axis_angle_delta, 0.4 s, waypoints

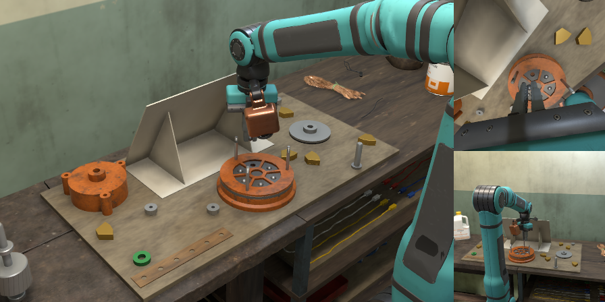R 541 -14 132, 0 1 -100, -59 -80 -1, 8. Camera -311 791 841, 64 -55 -54, -65 -76 0

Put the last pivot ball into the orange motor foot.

position: -0.7 -0.5 -4.0; rotation: -0.05 -0.05 1.00 6.5; gripper: 0.0
